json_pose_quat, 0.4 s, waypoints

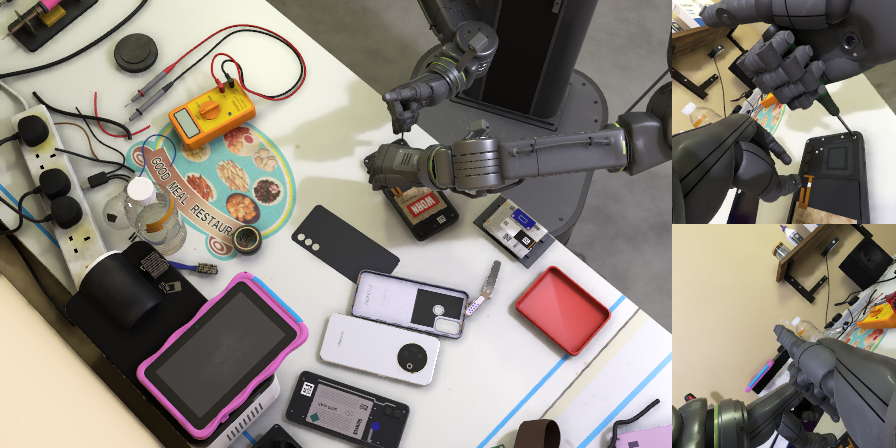R 398 -96 130, 96 28 8, 28 -96 10, 0, tips 58 78 67, 19 37 50, 4 35 44, -10 35 40, -24 34 48. L 425 -117 38, 0 -21 -98, 0 98 -21, 6, tips 12 -26 104, 13 -52 106, 5 -36 63, -8 -34 56, -18 -33 50. Base. Camera 1045 67 1380, -36 -16 -92, -34 94 -3
{"right": {"position": [0.398, -0.096, 0.130], "rotation": [0.069, -0.665, -0.132, -0.732], "gripper": 0.000, "thumb": [0.058, 0.078, 0.067], "index": [0.019, 0.037, 0.050], "middle": [0.004, 0.035, 0.044], "ring": [-0.010, 0.035, 0.040], "little": [-0.024, 0.034, 0.048]}, "left": {"position": [0.425, -0.117, 0.038], "rotation": [0.001, 0.001, -0.995, 0.103], "gripper": 0.006, "thumb": [0.012, -0.026, 0.104], "index": [0.013, -0.052, 0.106], "middle": [0.005, -0.036, 0.063], "ring": [-0.008, -0.034, 0.056], "little": [-0.018, -0.033, 0.050]}, "base": [0.000, 0.000, 0.000]}

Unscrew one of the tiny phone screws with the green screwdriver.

{"right": {"position": [0.381, -0.076, 0.128], "rotation": [0.248, -0.609, -0.289, -0.696], "thumb": [0.054, 0.081, 0.067], "index": [0.019, 0.038, 0.047], "middle": [0.004, 0.038, 0.044], "ring": [-0.011, 0.037, 0.039], "little": [-0.024, 0.035, 0.046]}, "left": {"position": [0.426, -0.117, 0.038], "rotation": [0.002, 0.001, -0.995, 0.102], "thumb": [0.013, -0.026, 0.104], "index": [0.012, -0.053, 0.105], "middle": [0.005, -0.037, 0.062], "ring": [-0.009, -0.034, 0.055], "little": [-0.018, -0.033, 0.049]}}
